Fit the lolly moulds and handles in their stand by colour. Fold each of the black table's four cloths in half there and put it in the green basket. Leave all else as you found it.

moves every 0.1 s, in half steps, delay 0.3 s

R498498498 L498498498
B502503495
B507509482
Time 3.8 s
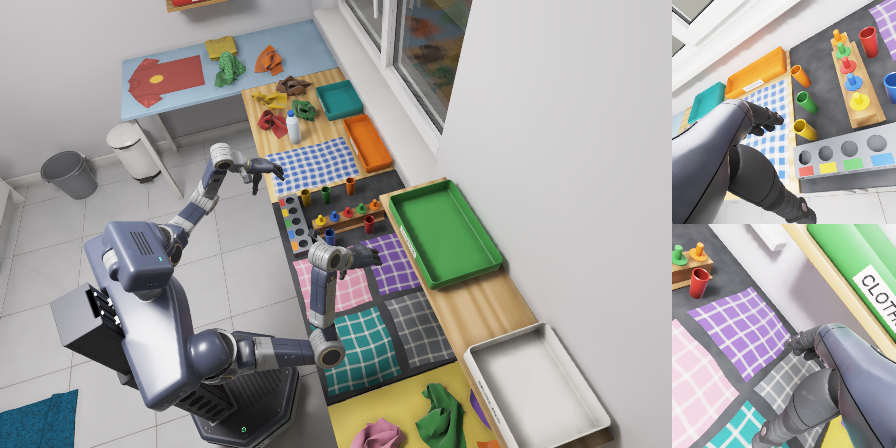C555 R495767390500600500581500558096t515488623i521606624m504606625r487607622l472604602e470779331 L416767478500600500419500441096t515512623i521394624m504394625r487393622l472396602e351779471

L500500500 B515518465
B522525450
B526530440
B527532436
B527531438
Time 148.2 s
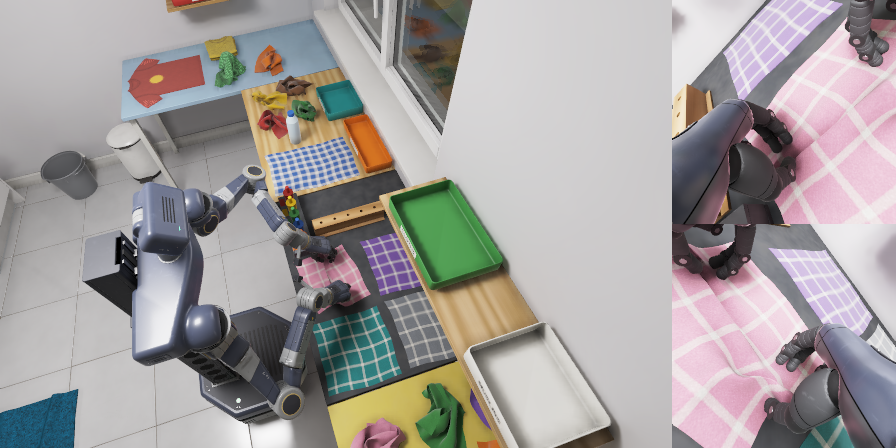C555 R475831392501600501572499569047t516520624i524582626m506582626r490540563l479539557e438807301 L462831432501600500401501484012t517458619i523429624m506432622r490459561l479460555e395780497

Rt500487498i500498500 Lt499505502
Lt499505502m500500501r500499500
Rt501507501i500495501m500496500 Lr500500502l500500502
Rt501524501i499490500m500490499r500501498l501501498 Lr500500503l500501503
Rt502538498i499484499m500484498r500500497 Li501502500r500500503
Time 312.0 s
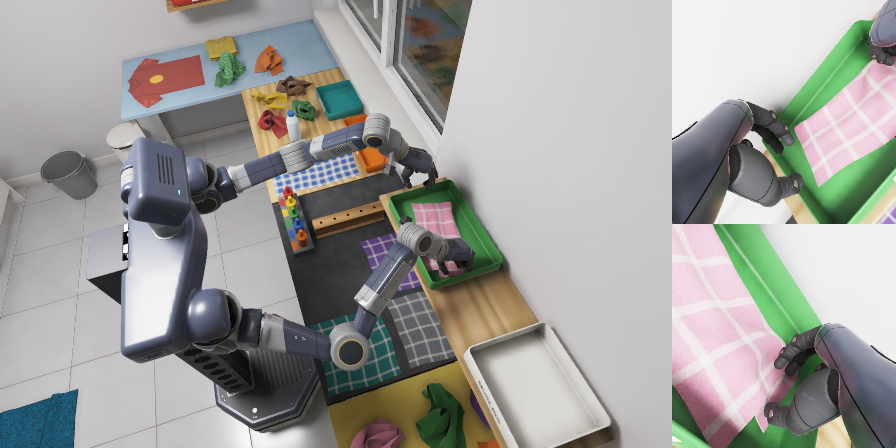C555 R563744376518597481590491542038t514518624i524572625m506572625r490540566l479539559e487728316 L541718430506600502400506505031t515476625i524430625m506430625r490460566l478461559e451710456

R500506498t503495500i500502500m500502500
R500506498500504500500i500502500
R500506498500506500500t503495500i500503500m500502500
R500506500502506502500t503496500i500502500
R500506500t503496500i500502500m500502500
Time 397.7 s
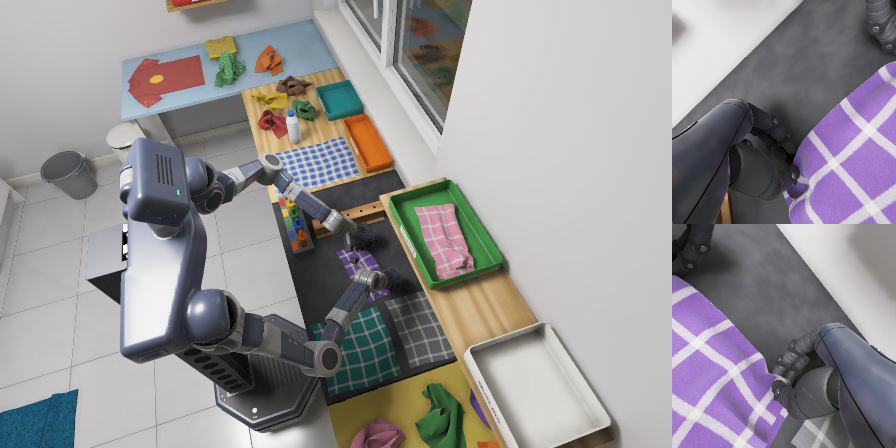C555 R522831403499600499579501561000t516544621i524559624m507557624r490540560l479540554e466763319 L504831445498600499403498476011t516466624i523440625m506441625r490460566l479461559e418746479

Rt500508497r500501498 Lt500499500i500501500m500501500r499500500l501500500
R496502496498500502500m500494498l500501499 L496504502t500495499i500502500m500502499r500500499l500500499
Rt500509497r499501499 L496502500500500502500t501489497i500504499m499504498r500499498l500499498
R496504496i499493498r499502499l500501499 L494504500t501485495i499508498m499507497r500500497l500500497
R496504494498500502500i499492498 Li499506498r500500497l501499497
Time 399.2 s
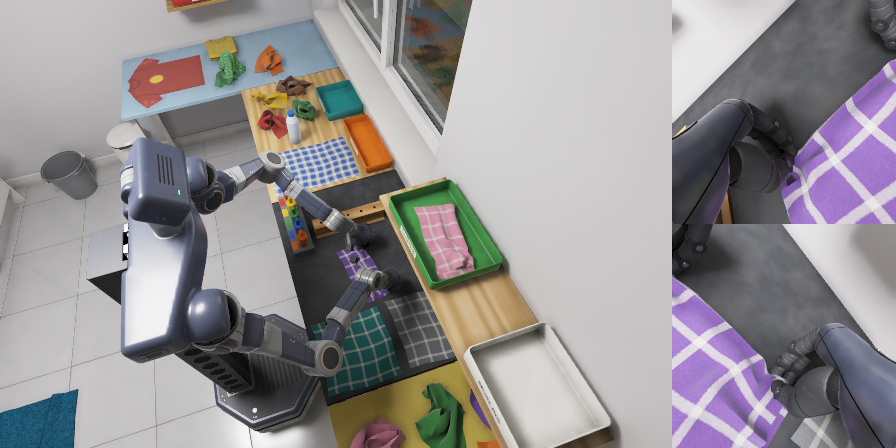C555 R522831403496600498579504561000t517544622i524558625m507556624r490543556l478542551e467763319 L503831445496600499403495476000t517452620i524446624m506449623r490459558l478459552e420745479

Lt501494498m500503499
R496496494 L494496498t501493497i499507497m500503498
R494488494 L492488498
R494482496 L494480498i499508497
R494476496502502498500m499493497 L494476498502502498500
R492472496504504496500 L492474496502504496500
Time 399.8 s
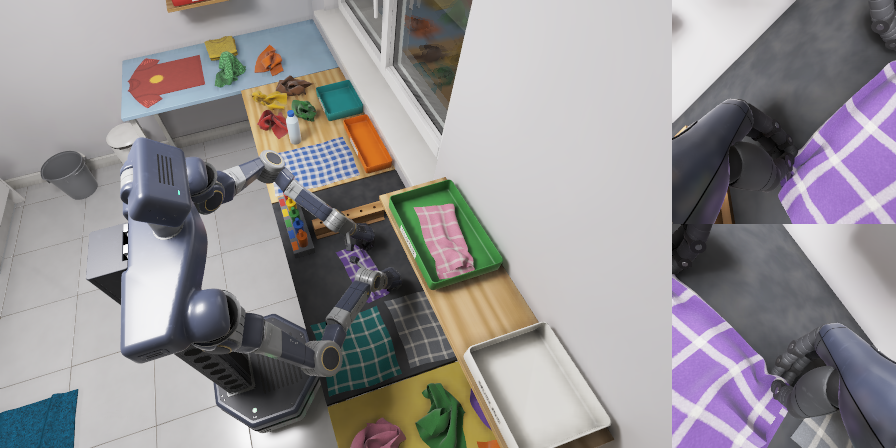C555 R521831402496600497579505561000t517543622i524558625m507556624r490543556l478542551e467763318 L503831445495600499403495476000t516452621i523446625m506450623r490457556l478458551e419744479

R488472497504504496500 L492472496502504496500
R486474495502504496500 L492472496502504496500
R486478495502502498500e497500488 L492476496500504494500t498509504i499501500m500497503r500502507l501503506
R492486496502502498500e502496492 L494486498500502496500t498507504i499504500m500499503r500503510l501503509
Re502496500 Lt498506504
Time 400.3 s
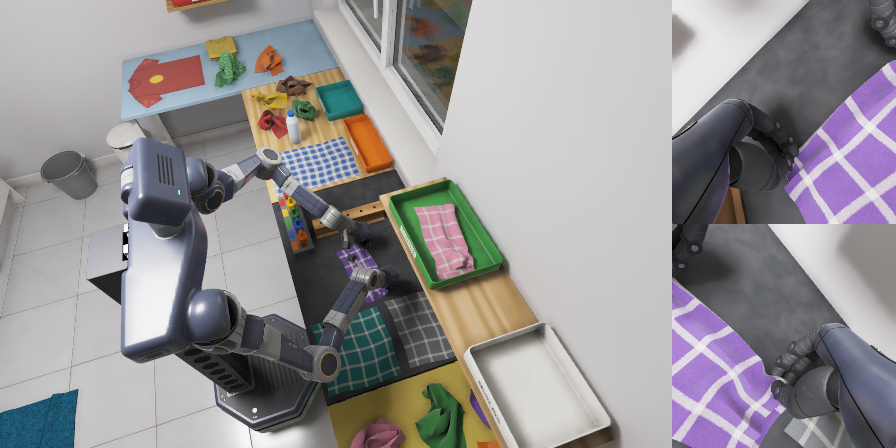C555 R519825402498600499580502559000t517543622i524557625m506556624r490543556l478542551e466764315 L501825445498600500402498478000t517451620i524446625m506451622r490457556l478458551e417742482

Lt499504501i499502499m500498501
Lt499495498i498506498m500503499r500499499l500500499
R498498498 L498498498t500488495i497510496m500506497r501500497l501500497
Lt500487495i497512496m500507497
Lr500500497l501499497
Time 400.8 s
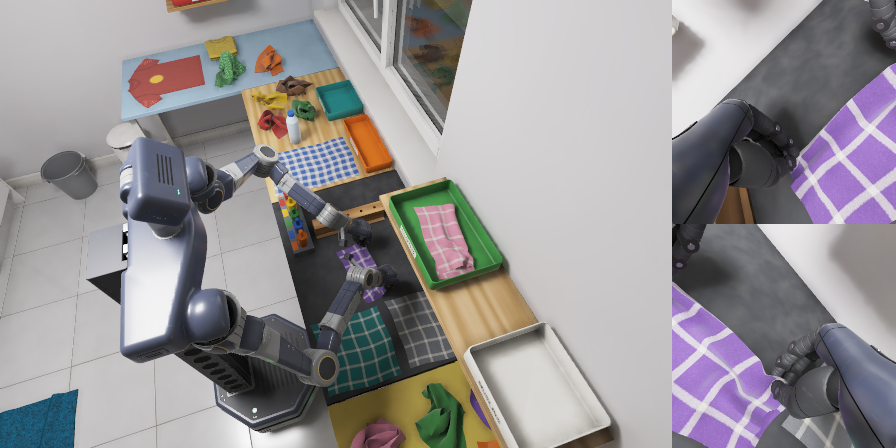C555 R518822401500600500581500558000t517543622i524557625m506556624r490543556l478542551e465764313 L501822445500600500402500480000t517454623i524446626m506451624r490460566l479461559e415741483

Lm499505497r500500497
L502504500t500490495i498510496m499504497r500500498l500500499
L510512500500498500500t499499499i499504498m500497500r500500501l501500501
L514516499t499510501i500496499m501489501r500500502l500501504
L514516499500498500500t498517502i500488500m501484502
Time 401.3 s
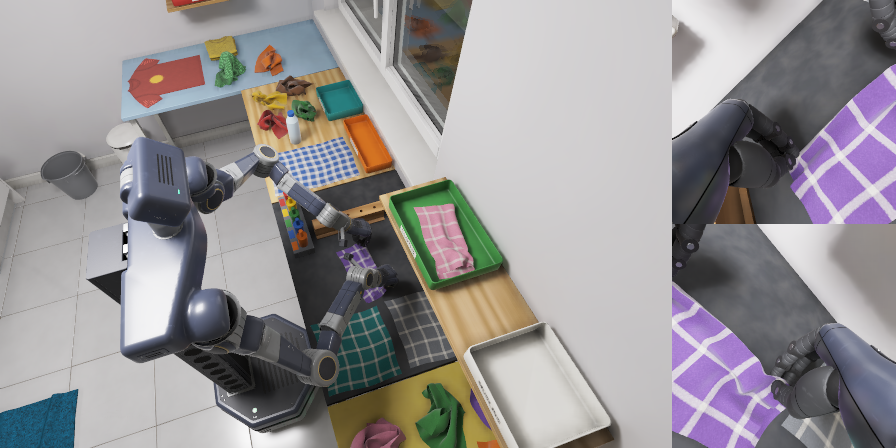C555 R518822401500600500581500558000t517543622i524557625m506556624r490543556l478542551e465764313 L500821445500600500402500480000t517452622i524447626m506453624r490460561l479460555e415741483

L514516501500498500500t498514503i500494500m500489502r500500502l500500502
L514516501500498500500t499514501i499491500m500489501r500500502l500500501
L510518500500498500500r500500502l500500501
L504518498t500506500m500495500r500500502e513504489
L500516498i500498500
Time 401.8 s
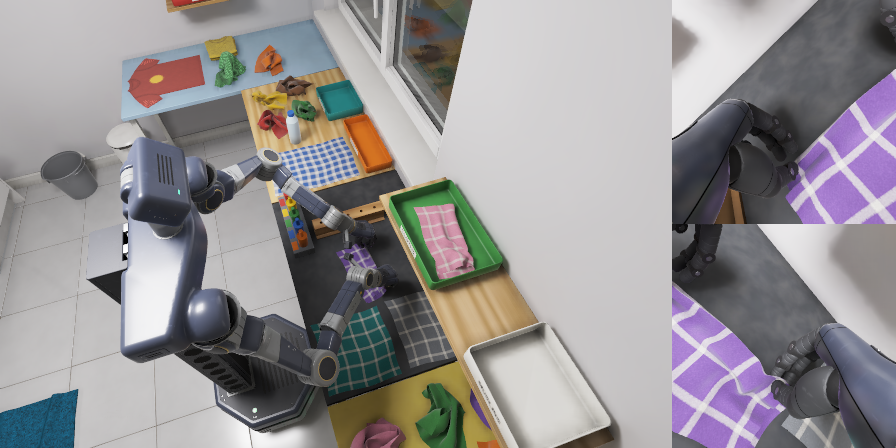C555 R518822401500600500581500558000t517543622i524557625m506556624r490543556l478542551e465764313 L505826445500600500402499478012t515466624i524438626m506439625r490460564l479461559e419744480

L498514500m500499500
L498510500
hold
hold
Lt500499500
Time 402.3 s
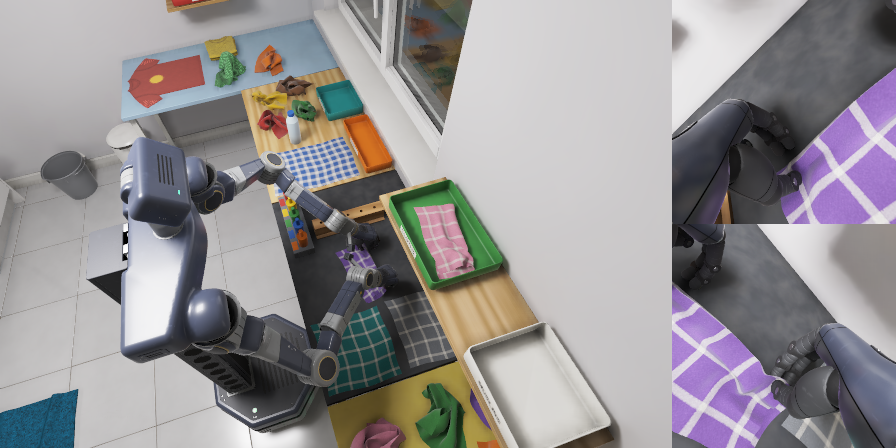C555 R518822401500600500581500558000t517543622i524557625m506556624r490543556l478542551e465764313 L506831445499600500403499477025t515474624i523434625m506433625r490460566l479461560e420745478

hold
L498504498t500497500i500501500m500501500
L496504498t501491498i500504499m500504499r500499499l500500499
L494504498500500502500t501499500i500501500m499500500r499500500l501500500
L494504498t501493498i500503499m500502499l500500499
L494502498t500498501i500501501m500502501r500500501l500500501
L494502498500500500500t500497501i500504501m500504501
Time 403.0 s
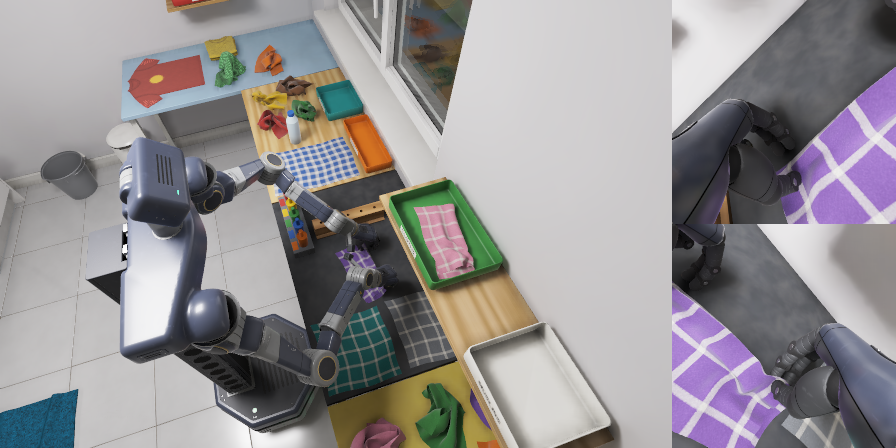C555 R518822401500600500581500558000t517543622i524557625m506556624r490543556l478542551e465764313 L506831445499600500403499477023t514473624i524435625m506434625r490460566l479461560e420745478

L494502498m500504501
L494504498500500502500t501496500i500505500m500505500
L494504500t501495500i500505500m500505500
L494504500t501497499i500503499m500502499l500500499
Lt501489497i499508498m500505498r500500498l500500498
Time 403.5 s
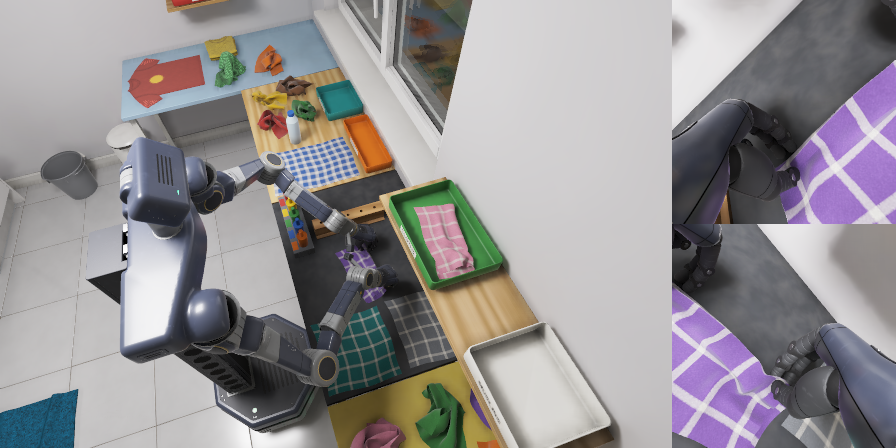C555 R518822401500600500581500558000t517543622i524557625m506556624r490543556l478542551e465764313 L505831445498600499403498477014t514468625i524439626m506438626r490460566l479461560e420745478

L492504498t502483494i498512496m500508496r500500497l501500497
Lt502482493i498511496m500509496
Lt502486495r500500497l501499497
Lt501487495m499506497r500500497
Ll500500498
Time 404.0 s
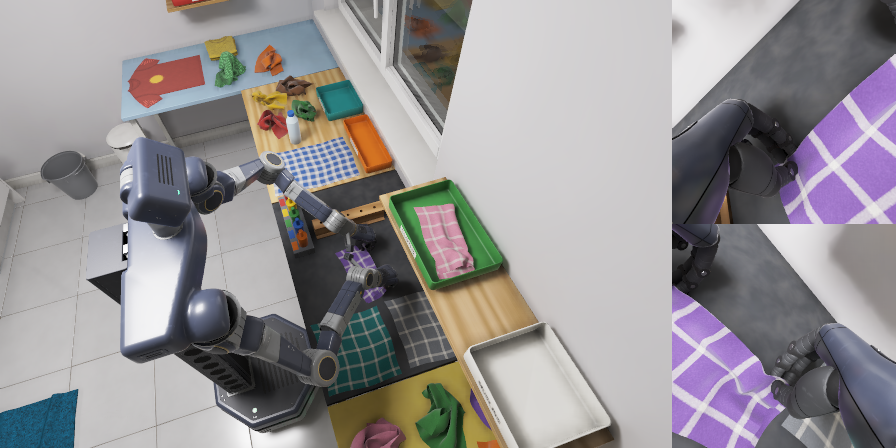C555 R518822401500600500581500558000t517543622i524557625m506556624r490543556l478542551e465764313 L504831445497600499403497477000t515460623i523445625m506445624r490460565l479461558e419745479

Lr500500497l500500498
Ll500500498
Lr500500497l500499498
L496496498l500499498
L496488498r499499498l500499498
R498494498 L494478498
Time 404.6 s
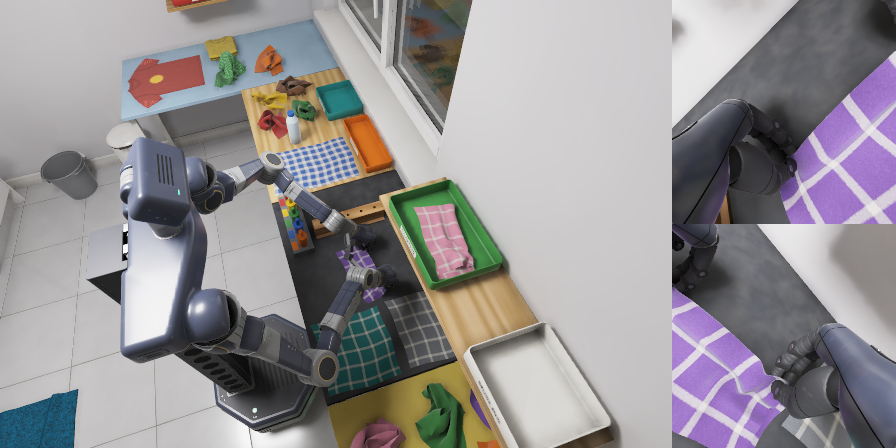C555 R518822401500600500581500558000t517543622i524557625m506556624r490543556l478542551e465764313 L504831445497600499403497477000t516459623i523446625m506445624r491460560l479460554e419745479

R496490498500502500500 L494470498l500499499
R494484496 L492462498500504498500r500499499
R490478494500504500500 L488454497500506496500m500505498e493472520
R488470493500506500500 L486448495502506496500r500498499
R484462493500506498500 L486444493502506496500
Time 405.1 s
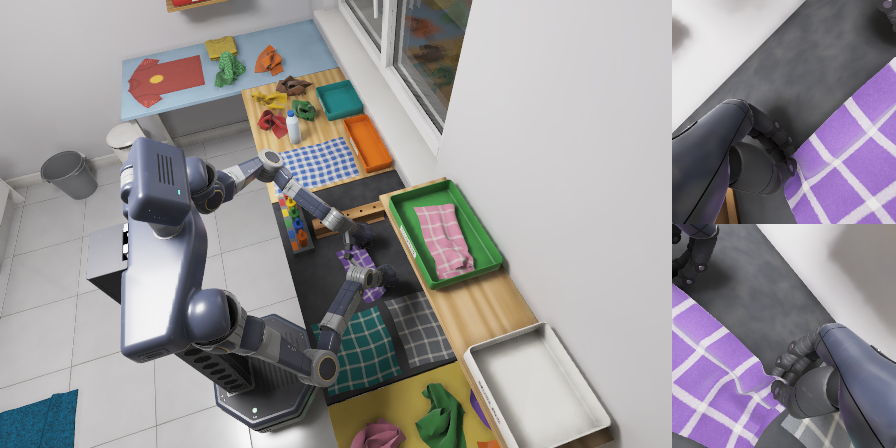C555 R518821401500600500582500558000t517543622i524557625m506556624r490543556l478542551e465764313 L503827445497600499403497477000t516458622i523446624m506447623r490459557l478459552e418744480

R482452491500506498500t500511496 L484440491502506496500t501487495
R481444489502504498500 L482436491502504496500
R479438487502504496500e505492486 L483434489502504496500e493466516
R479436487500504496500 L483434487e495462516
R479436487500504496500 L481434487502504498500e495464514
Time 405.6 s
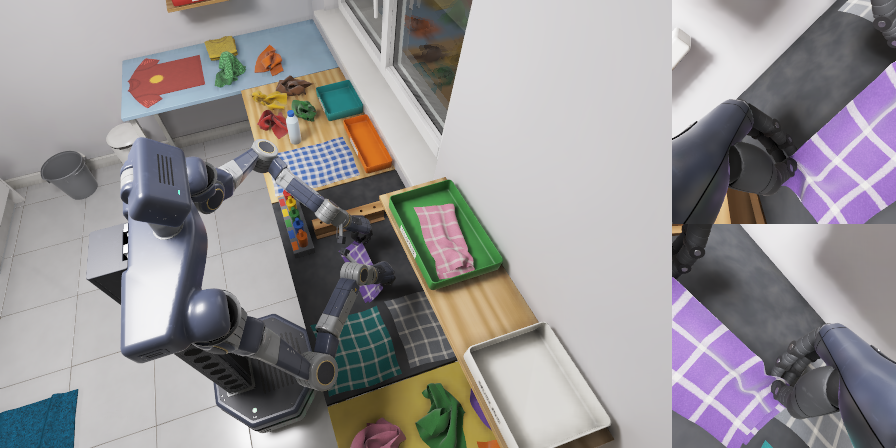C555 R514812400501600500584499554000t517543622i524557625m506556624r490543556l478542551e464765311 L500813443501600501401501483000t516458623i523446624m506447623r490457556l478458551e414737486

R479438487502504496500 L483434489502504496500e493464514
R479444489502504496500 L483440489500504496500
R484454491500504498500 L486452491500502498500
R490468494 L490468493
R494486498500500500500 L496486496
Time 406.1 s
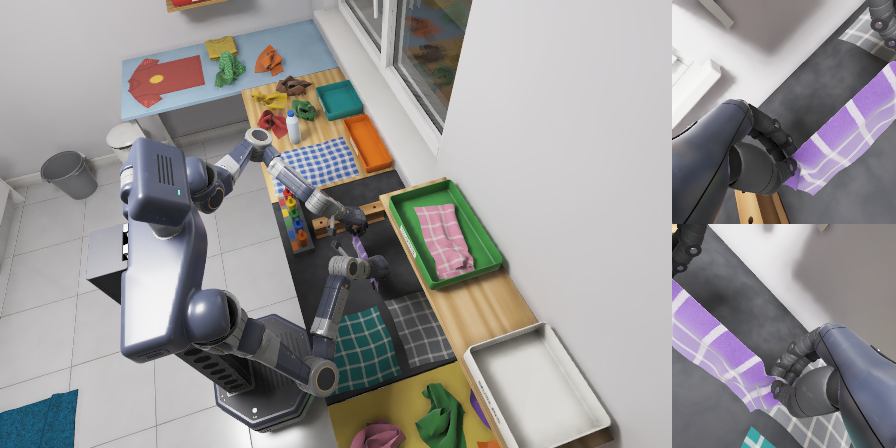C555 R509795396505600502586495550000t517543622i524557625m506556624r490543556l478542551e465763307 L496795440505600502401505486000t516458623i523446624m506447623r490457556l478458551e412728490

R498498498
hold
hold
hold
hold
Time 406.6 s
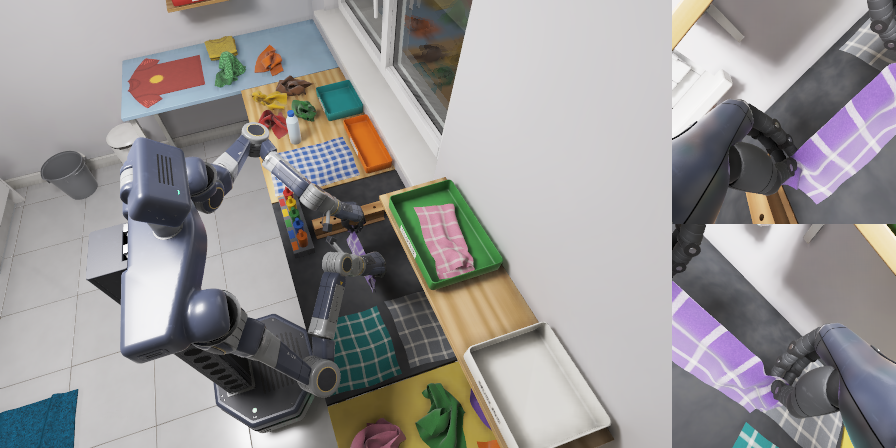C555 R507788395506600502587493549000t517543622i524557625m506556624r490543556l478542551e466762307 L494788439506600502401506487000t516458623i523446624m506447623r490457556l478458551e410724492

hold
hold
hold
hold
hold
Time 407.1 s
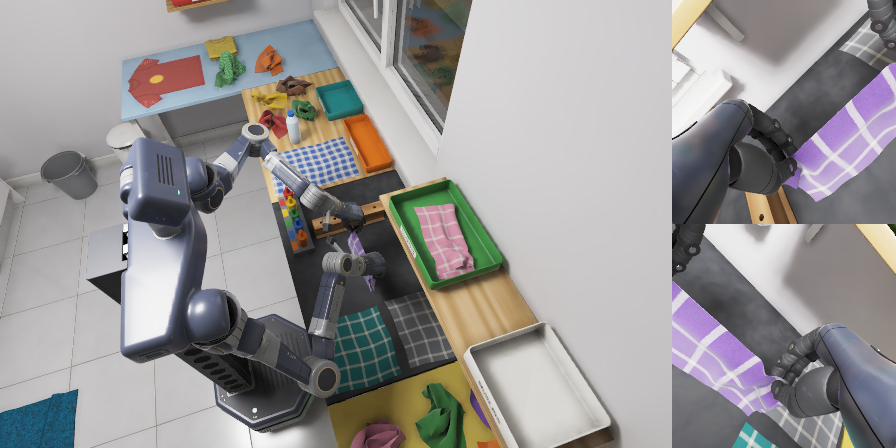C555 R507788395506600502587494549000t517543622i524557625m506556624r490543556l478542551e466762307 L494788439506600502401506487000t516458623i523446624m506447623r490457556l478458551e410724492

hold
hold
hold
hold
hold
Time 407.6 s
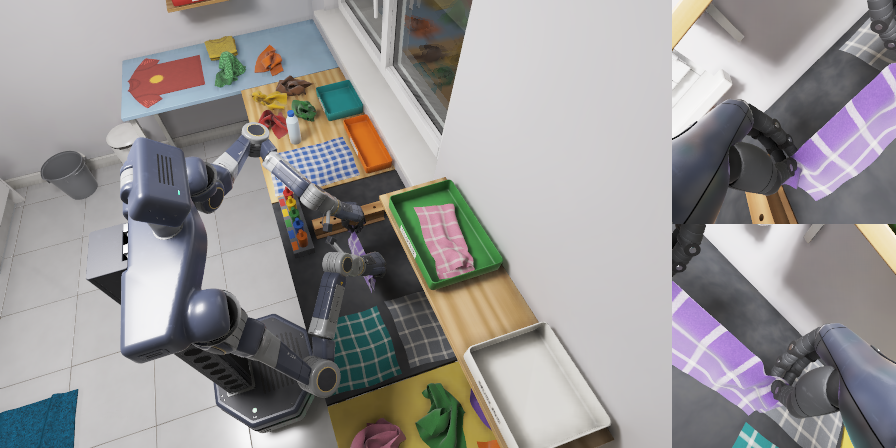C555 R507788395506600502587494549000t517543622i524557625m506556624r490543556l478542551e466762307 L494788439506600502401506487000t516458623i523446624m506447623r490457556l478458551e410724492

R498480492500500498500 L498478492502500498500
R497458486 L499456486502500496500
R499436478502500496500 L499436478e516466499
R501420472502500496500 L499422472502500496500e520456499
R500414468502500496500 L498416468e524456495
R498414468502500496500 L498414468502500496500e524458493
R499414470500500496500 L501414470502500496500e524454493
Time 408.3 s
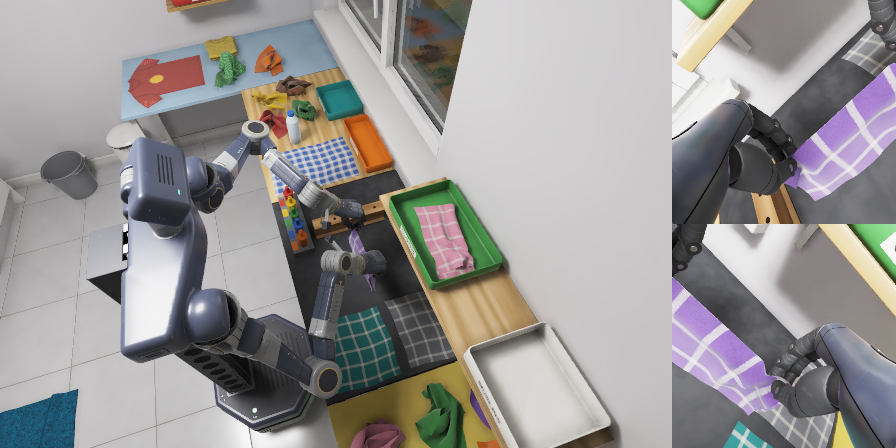C555 R507780393508600503587492549000t517543622i524557625m506556624r490543556l478542551e467760306 L494780437508600502401508487000t516458623i523446624m506447623r490457556l478458551e412720492

R501414472500500496500e520476499 L501414470502500496500e523452489
R503414472502500496500e530456493 L503414472502500496500e523454487
R505414472502500496500e533444486 L505414470502500494500e523454485
R507414470500500494500 L507414470e523456483
R507414470502500494500 L509412472502500496500e525458479
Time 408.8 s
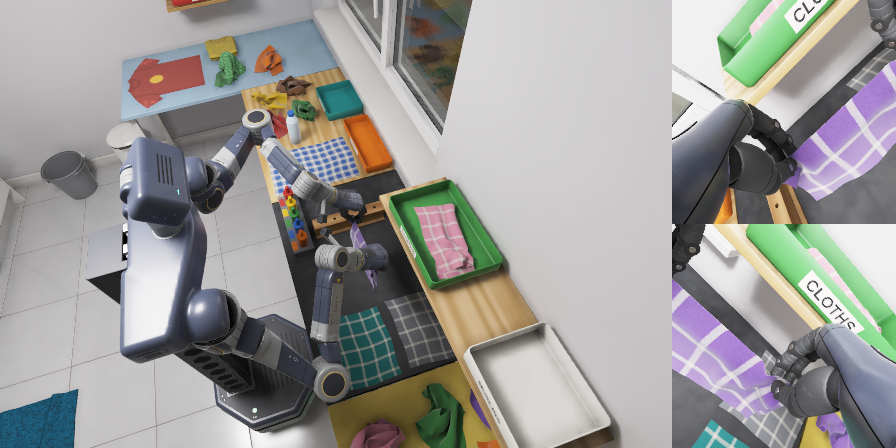C555 R508756385512599504587487549000t517543622i524557625m506556625r490543556l478542551e473751304 L494756429512599504402512487000t516458623i523446624m506447623r490457556l478458551e418708490

R509414472502500496500 L511414471502502494500e523454475
R511414471502500496500 L511416469502500494500e521452475
R511416471502500494500 L511414471502500494500e523462473
R513416471502500494500 L511414471502500494500e533486470
R519418475502500494500e511434481 L517418475502500494500e533490472
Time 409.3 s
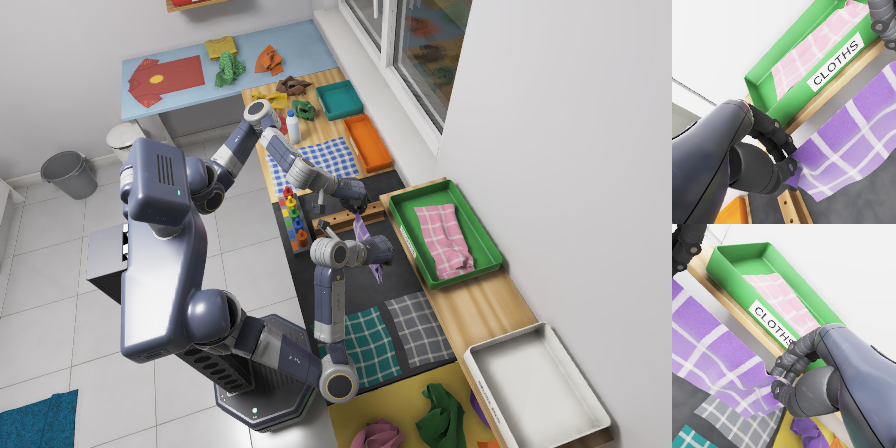C555 R510733377517598506586483548000t517543622i524557625m506556625r490543556l478542551e481737301 L497733421517598506402517488000t516458623i523446624m506447623r490457556l478458551e424695484

R529424481e507430480 L527426483502500494500i499508498e526478469
R542436490500500496500e506448494 L542436492e521476471
R554452501e508464510 L554450501m500505498e523484471
R563466511 L563466509t501486495i498508497m500505498e521492475
R565476513 L565478513m500505498e521498477
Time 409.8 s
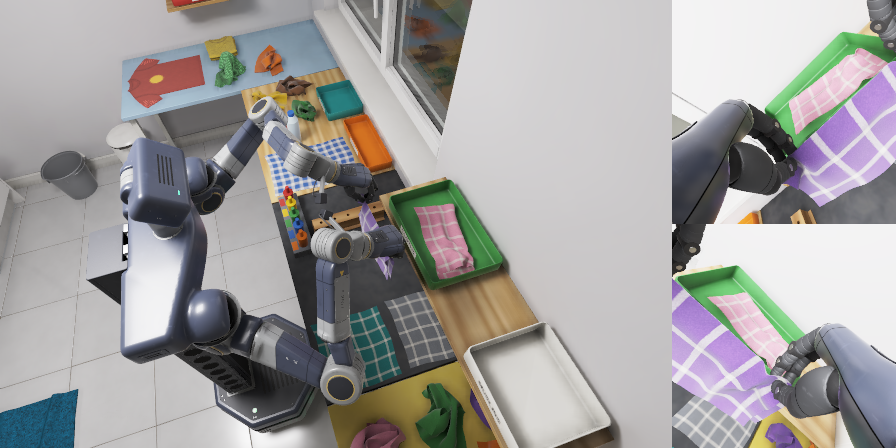C555 R516711370521597507585478548000t517543622i524557625m506556625r490543556l478542551e484720298 L502710414522597507403523488000t516458623i523446625m506447623r490457556l478458551e432687476

R563484515 L563484517e521502477
R559488515500502502500 L559488517498500500500m499506497e521504477
R555494515 L555494515498500502500t500486494
R551500518500500502500 L551500516498500504500
R551504518498500504500 L551504518498500504500
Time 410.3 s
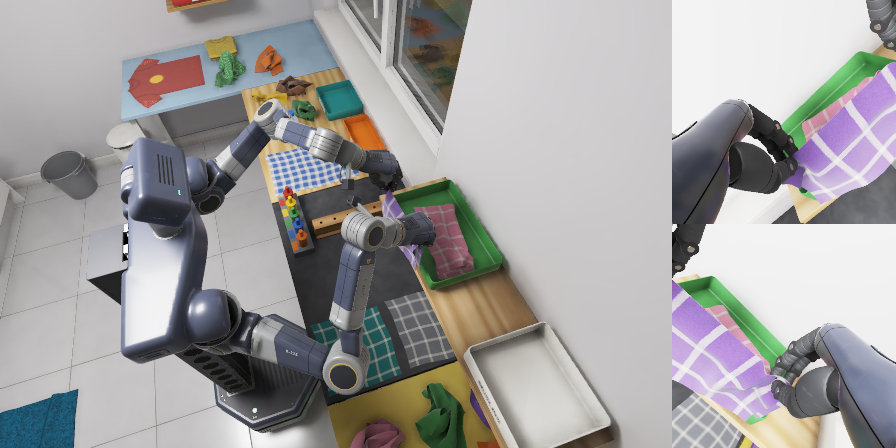C555 R533702372522597507585478548000t517543622i524557625m506556625r490543556l478542551e486712302 L520702416522597507403523488000t517458623i524447625m506447624r490457556l478458551e437685469

R549506516498500504500 L549506518498500504500m500505498
R539514514498500504500 L539514514498500504500
R526524509498500504500 L526524509500500504500
R512532505500500502500 L512532505500500502500i498509497
R502536502500500502500 L502536502498500502500e502512504
